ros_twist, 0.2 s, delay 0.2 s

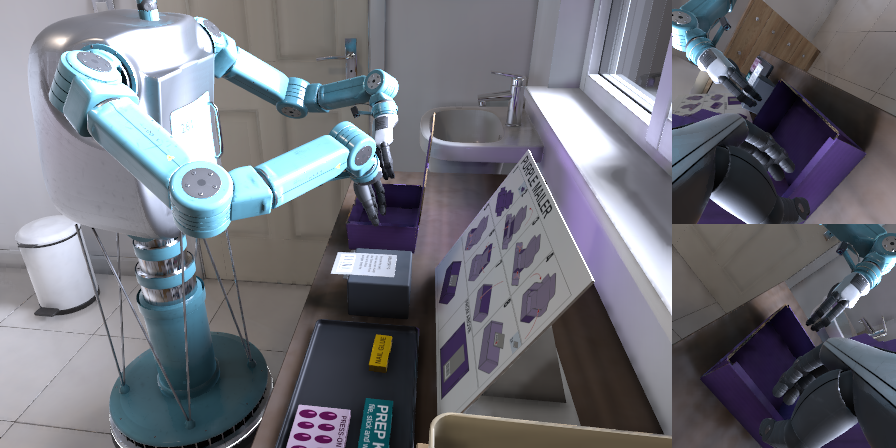R 550 -60 95, 24 3 -97, 1 100 3, 27, tips 16 27 123, 21 68 125, 4 70 125. L 554 193 95, 24 -4 -97, 2 100 -3, 30, tips 15 -24 124, 21 -69 125, 4 -70 125. Base. Camera 657 -1038 586, -17 87 -46, 98 18 -4

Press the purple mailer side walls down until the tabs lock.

right_twist: {linear: {x: 0.000, y: 0.000, z: 0.000}, angular: {x: 0.00, y: 0.00, z: 0.00}}
right_gripper: {position: 0.020}
right_thumb: {thumb_x: 0.002, thumb_y: 0.006, thumb_z: -0.001}
right_index: {index_x: 0.000, index_y: -0.002, index_z: 0.000}
right_middle: {middle_x: 0.000, middle_y: -0.008, middle_z: -0.001}
left_twist: {linear: {x: 0.000, y: 0.000, z: 0.000}, angular: {x: 0.00, y: -0.02, z: 0.00}}
left_gripper: {position: 0.018}
left_thumb: {thumb_x: 0.006, thumb_y: -0.032, thumb_z: -0.005}
left_index: {index_x: 0.000, index_y: 0.022, index_z: -0.005}
left_middle: {middle_x: 0.000, middle_y: 0.000, middle_z: 0.000}
cmd_vel: {linear: {x: 0.000, y: 0.000}, angular: {z: 0.00}}
